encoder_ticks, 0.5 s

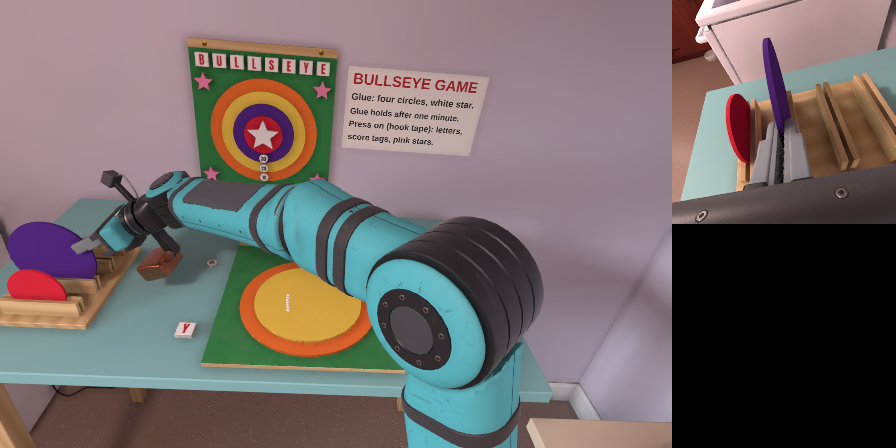R joints -59 11 97 66 43 94, 365 786 126, -23 83 -50, 96 26 0, 4. Camera -145 188 600, 84 18 -52, 25 -96 8
1372,2176,3157,2795,2537,3122,4

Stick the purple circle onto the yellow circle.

1375,2163,3116,2746,2564,3190,0
